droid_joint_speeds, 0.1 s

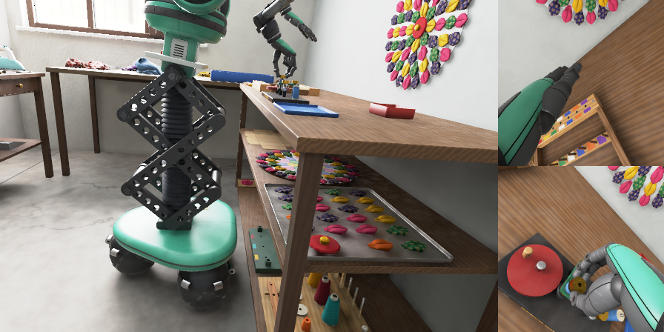R joints 104 13 -104 121 52 -83 103, 374 87 900, 0 0 -100, 98 19 0, 20, tips 14 29 124, 23 63 125, 6 64 125, -10 43 56, -22 42 51. L joints 18 126 -13 116 110 -40 21, 471 392 1053, 0 0 -100, -100 0 0, 29, tips 56 -104 74, 27 -143 97, 5 -153 102, -18 -145 97, -39 -121 88. Torso joints 231. Base. Camera 145 -1160 916, 10 94 -31, 99 -7 9

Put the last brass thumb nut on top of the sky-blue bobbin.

[-0.17, -0.58, 0.16, -0.60, 0.53, -1.08, 1.45, 0.95, 0.000, 0.000, 0.000, 0.000, 0.000, 0.000, 0.001, 0.008, 0.009, 0.000, 0.000, 0.000, 0.000, 0.000, 0.000, 0.00, 0.02, 0.03, 0.01, 0.01, -0.02, 0.02, 0.69, 0.000, 0.000, 0.000, 0.000, 0.000, 0.000, 0.000, 0.000, 0.000, 0.000, 0.000, 0.000, 0.000, 0.000, 0.000, -0.006, 0.000, 0.000, 0.00]
